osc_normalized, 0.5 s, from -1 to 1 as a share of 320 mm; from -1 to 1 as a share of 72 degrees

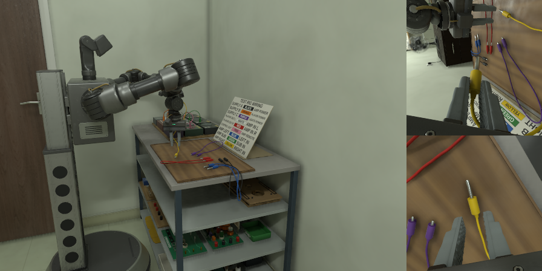R 430 -122 78, 1 -1 -100, -91 42 -1, 25. L 527 102 244, -2 -90 -43, 29 40 -87, 14. Base. Camera 39 -1516 501, 35 90 -26, 93 -36 0

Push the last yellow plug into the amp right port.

[-0.014, -0.044, -0.153, 0.002, 0.006, 0.007, 0.55, 0.000, 0.000, 0.000, 0.000, 0.000, 0.000, 1.00, 0.000, 0.000, 0.000]
